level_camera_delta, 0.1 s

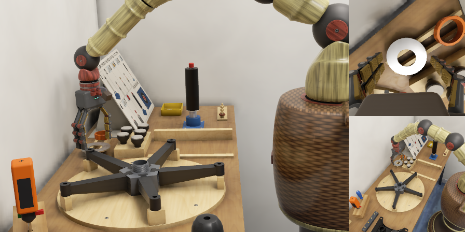R -287 537 1597, 1 100 0, 62 -1 79, 108. Base. Camera 582, -1 28 96, 100 4 0

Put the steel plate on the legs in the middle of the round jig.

R500510500500500501500 B500500500
